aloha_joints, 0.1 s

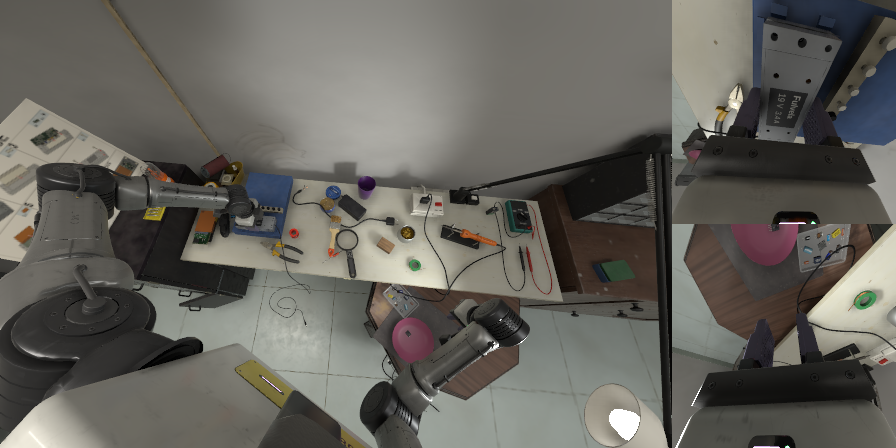R joints 3 -9 14 115 -11 -115 2, 384 -277 169, 0 0 -100, 35 94 0, 30. L joints 34 71 -84 96 62 -47 -29, 327 472 70, 0 0 -100, 90 44 0, 52. Torso joints 493. Base. Head 32 68. Camera 208 30 867, 32 20 -93, 53 -85 0
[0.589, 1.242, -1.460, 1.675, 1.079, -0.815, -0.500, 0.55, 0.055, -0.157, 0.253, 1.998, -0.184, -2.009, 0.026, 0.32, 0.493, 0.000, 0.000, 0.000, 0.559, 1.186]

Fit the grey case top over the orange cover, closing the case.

[0.583, 1.228, -1.462, 1.655, 1.077, -0.805, -0.503, 0.45, 0.056, -0.156, 0.253, 1.998, -0.184, -2.009, 0.026, 0.32, 0.493, 0.000, 0.000, 0.000, 0.556, 1.185]
